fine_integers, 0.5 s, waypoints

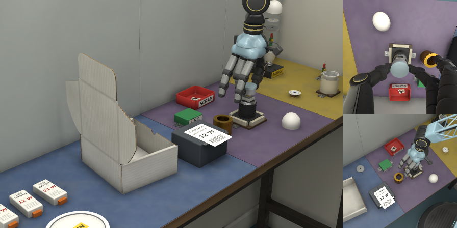R 530 -75 122, 0 0 -100, 40 92 0, 39, tips 0 -33 176, 30 94 176, 0 29 178, -30 94 176. Camera 198 1558 820, 30 -85 -44, -94 -34 1
53036,-7536,12171,6349,30754,25,3854,0,-3308,17564,3034,9392,17593,0,2876,17756,-3034,9429,17641

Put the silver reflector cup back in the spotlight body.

53180,-7287,11262,6341,30744,8,2316,0,-2384,17341,3034,9405,17583,0,1421,17351,-3034,9475,17658
